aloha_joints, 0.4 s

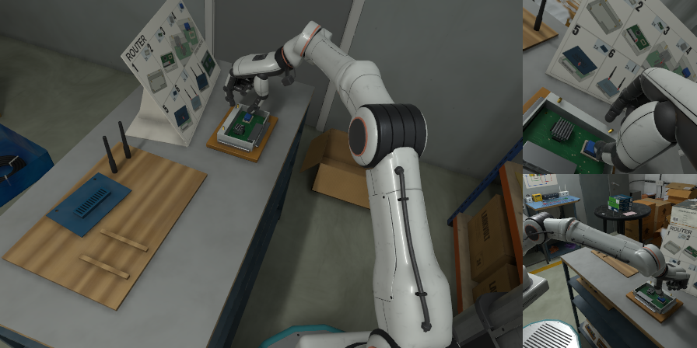R joints 85 50 54 26 70 -98, 277 -755 74, 12 -5 -99, 90 -42 13, 22, tips 21 36 176, 23 96 178, 8 62 106, -14 57 94, -31 56 84. Torso joints 438. Camera 360 102 726, -14 -66 -74, -99 8 11
[1.489, 0.874, 0.935, 0.451, 1.224, -1.705, 0.16, 0.021, 0.036, 0.176, 0.023, 0.096, 0.178, 0.008, 0.062, 0.106, -0.014, 0.057, 0.094, -0.031, 0.056, 0.084, 0.438]

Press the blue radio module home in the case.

[1.488, 0.865, 0.959, 0.484, 1.194, -1.713, 0.16, 0.022, 0.036, 0.176, 0.022, 0.096, 0.178, 0.007, 0.062, 0.106, -0.014, 0.057, 0.093, -0.030, 0.056, 0.084, 0.438]
